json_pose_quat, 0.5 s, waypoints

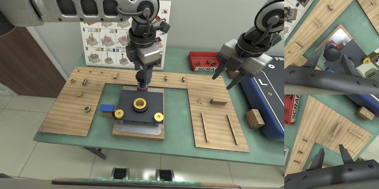R 403 -267 144, 0 0 -100, -79 -61 0, 45. L 423 10 151, 0 0 -100, -88 -48 0, 63. Base. Head 2 55. Camera 112 2 466, 57 2 -82, 3 -100 0
{"right": {"position": [0.403, -0.267, 0.144], "rotation": [0.001, -0.899, 0.439, -0.001], "gripper": 0.045}, "left": {"position": [0.423, 0.010, 0.151], "rotation": [0.001, -0.861, 0.508, -0.001], "gripper": 0.063}, "base": [0.000, 0.000, 0.000], "head": [0.028, 0.960]}

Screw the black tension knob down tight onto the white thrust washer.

{"right": {"position": [0.403, -0.266, 0.144], "rotation": [0.001, -0.898, 0.439, -0.001]}, "left": {"position": [0.429, 0.102, 0.175], "rotation": [0.000, -0.924, 0.383, 0.001]}, "head": [0.030, 0.958]}
